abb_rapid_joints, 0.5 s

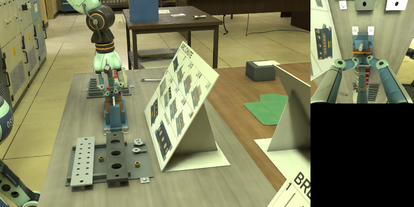R joints 13 23 111 9 36 -169, 447 -95 119, 6 4 -100, -86 51 -3, 1, tips 0 -8 145, 5 1 145, -10 5 146. Torso joints 283. Base. Camera 448 -1238 530, 12 92 -37, 99 -14 -3
MoveAbsJ [13.5,22.8,111.1,8.5,36.2,-169.4], vmax, fine, tool0;
g_MoveTo 0.6;
Set_thumb [0.0,-8.0,144.9];
Set_index [5.4,1.5,145.4];
Set_middle [-10.1,5.4,145.9];
Set_torso [283.3];
Set_base [0.0,0.0,0.0];

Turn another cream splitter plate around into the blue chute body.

MoveAbsJ [12.9,24.8,110.9,7.1,34.8,-167.8], vmax, fine, tool0;
g_MoveTo 0.0;
Set_thumb [0.0,-6.5,143.9];
Set_index [2.9,0.0,144.0];
Set_middle [-7.6,3.4,144.4];
Set_base [-0.1,0.0,0.0];
